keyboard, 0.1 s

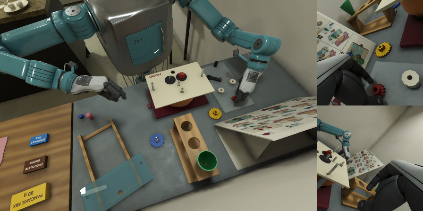R -171 402 267, 49 87 -8, 86 -50 -14, 15, tips 15 26 124, 15 68 125, 7 44 74. L 315 571 359, 0 100 0, 34 0 94, 19, tips 15 -24 124, 15 -71 125, 6 -44 74. Base. Camera 603, -7 87 49, 100 8 0

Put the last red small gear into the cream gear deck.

L> f1 x1
